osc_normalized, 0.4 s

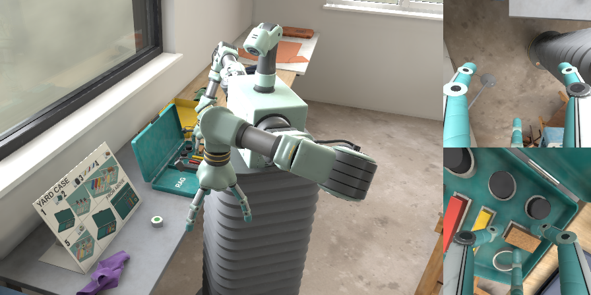R 96 -593 33, 7 -11 -99, -53 -85 5, 53, tips 0 -35 146, 29 17 146, -31 17 147. L 269 363 447, 0 0 -100, 0 -100 0, 142, tips 0 82 147, 71 -41 147, -71 -41 147. Base. Camera 470 1083 1079, -24 -82 -52, -97 26 4

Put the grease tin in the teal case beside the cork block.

[0.019, 0.027, 0.169, 0.001, 0.000, -0.008, 0.23, 0.000, 0.000, 0.000, 0.006, 0.006, 0.000, 0.000, 0.000, 0.000, 0.000, -0.002, 0.001, 0.000, 0.000, 0.000, -1.00, 0.000, 0.000, 0.000, 0.000, 0.000, 0.000, 0.000, 0.000, 0.000, 0.000, 0.000, 0.000]
